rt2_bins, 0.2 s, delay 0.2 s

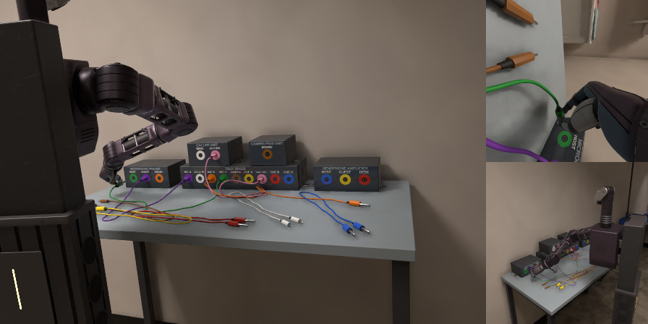R 532 79 46, 72 -18 -68, 24 97 0, 2, tips 13 29 105, 14 50 105, 6 38 52, -9 36 47, -18 35 43. Base. Camera -843 -547 363, 97 12 -19, 10 -99 -8

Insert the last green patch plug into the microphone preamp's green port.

0 129 127 118 128 128 128 255 128 128 128 128 128 128 128 128 128 128 128 128 128 128 128 128 128 128
